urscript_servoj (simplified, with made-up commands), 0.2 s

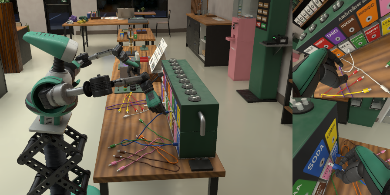R joints 118 25 -110 86 -108 91 -16, 633 -135 204, 53 17 -83, 0 -98 -20, 4, tips 17 33 124, 16 60 126, 6 46 62, -10 43 56, -22 42 51. L joints 92 83 -64 122 73 -83 48, 476 328 262, 0 -1 -100, -99 -17 0, 13, tips 15 -27 124, 15 -67 126, 6 -43 74, -10 -41 66, -22 -40 59. Torso joints 228. Base. Camera 458 -1655 875, 5 93 -36, 100 -6 -2
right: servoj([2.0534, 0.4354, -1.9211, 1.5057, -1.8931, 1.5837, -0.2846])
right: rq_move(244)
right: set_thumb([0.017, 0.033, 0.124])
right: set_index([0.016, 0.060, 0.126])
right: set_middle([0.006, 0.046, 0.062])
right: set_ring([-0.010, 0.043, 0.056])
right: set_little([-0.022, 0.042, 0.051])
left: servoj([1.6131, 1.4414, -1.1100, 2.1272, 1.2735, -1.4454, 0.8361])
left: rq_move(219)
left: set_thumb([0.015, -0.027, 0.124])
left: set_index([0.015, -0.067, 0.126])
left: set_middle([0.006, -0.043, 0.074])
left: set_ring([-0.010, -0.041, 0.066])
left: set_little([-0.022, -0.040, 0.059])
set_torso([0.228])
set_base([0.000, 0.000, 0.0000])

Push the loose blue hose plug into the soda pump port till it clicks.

right: servoj([2.0384, 0.4159, -1.9239, 1.4605, -1.8980, 1.5680, -0.3035])
right: rq_move(255)
right: set_thumb([0.018, 0.045, 0.120])
right: set_index([0.018, 0.046, 0.121])
right: set_middle([0.006, 0.045, 0.063])
right: set_ring([-0.010, 0.043, 0.055])
left: servoj([1.6129, 1.4410, -1.1103, 2.1263, 1.2732, -1.4452, 0.8357])
left: set_index([0.015, -0.066, 0.126])
left: set_little([-0.021, -0.040, 0.059])
set_base([0.000, 0.000, 0.0002])
